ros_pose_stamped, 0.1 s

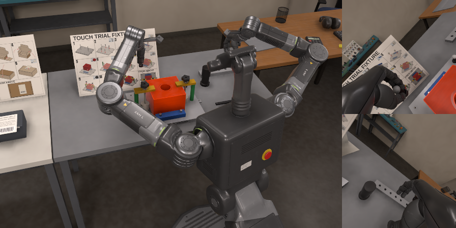R 489 -348 212, 0 0 -100, 97 -26 0, 65, tips 15 7 124, 24 87 125, 6 86 125, -10 41 65, -21 39 59. L 628 81 223, 1 -1 -100, -86 51 -2, 3, tips 16 -38 125, 24 -57 125, 7 -54 126, -10 -43 56, -22 -42 51. Base. Camera -542 700 1084, 61 -42 -67, -54 -84 4
right_pose: {position: {x: 0.4890, y: -0.3485, z: 0.2121}, orientation: {x: -0.794, y: -0.608, z: -0.001, w: 0.000}}
right_gripper: {position: 0.0646}
right_thumb: {thumb_x: 0.0149, thumb_y: 0.0070, thumb_z: 0.1241}
right_index: {index_x: 0.0236, index_y: 0.0867, index_z: 0.1249}
right_middle: {middle_x: 0.0058, middle_y: 0.0865, middle_z: 0.1251}
right_ring: {ring_x: -0.0095, ring_y: 0.0406, ring_z: 0.0655}
right_little: {little_x: -0.0212, little_y: 0.0390, little_z: 0.0593}
left_pose: {position: {x: 0.6281, y: 0.0812, z: 0.2228}, orientation: {x: -0.497, y: 0.867, z: -0.008, w: 0.003}}
left_gripper: {position: 0.0025}
left_thumb: {thumb_x: 0.0158, thumb_y: -0.0377, thumb_z: 0.1246}
left_index: {index_x: 0.0236, index_y: -0.0568, index_z: 0.1253}
left_middle: {middle_x: 0.0068, middle_y: -0.0537, middle_z: 0.1255}
left_ring: {ring_x: -0.0105, ring_y: -0.0428, ring_z: 0.0557}
left_little: {little_x: -0.0220, little_y: -0.0418, little_z: 0.0506}
base: {forward: 0.0000, left: 0.0000, turn_left: 0.000}

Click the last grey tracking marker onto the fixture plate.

right_pose: {position: {x: 0.4892, y: -0.3484, z: 0.2126}, orientation: {x: -0.794, y: -0.608, z: -0.001, w: 0.000}}
right_gripper: {position: 0.0651}
right_thumb: {thumb_x: 0.0149, thumb_y: 0.0071, thumb_z: 0.1241}
right_index: {index_x: 0.0236, index_y: 0.0862, index_z: 0.1247}
right_middle: {middle_x: 0.0057, middle_y: 0.0866, middle_z: 0.1251}
right_ring: {ring_x: -0.0096, ring_y: 0.0408, ring_z: 0.0648}
right_little: {little_x: -0.0209, little_y: 0.0390, little_z: 0.0593}
left_pose: {position: {x: 0.6512, y: 0.1184, z: 0.1820}, orientation: {x: -0.497, y: 0.868, z: -0.012, w: 0.004}}
left_gripper: {position: 0.0000}
left_thumb: {thumb_x: 0.0149, thumb_y: -0.0501, thumb_z: 0.1203}
left_index: {index_x: 0.0229, index_y: -0.0507, index_z: 0.1232}
left_middle: {middle_x: 0.0062, middle_y: -0.0467, middle_z: 0.1222}
left_ring: {ring_x: -0.0106, ring_y: -0.0425, ring_z: 0.0558}
left_little: {little_x: -0.0214, little_y: -0.0416, little_z: 0.0508}
base: {forward: 0.0001, left: -0.0001, turn_left: 0.000}
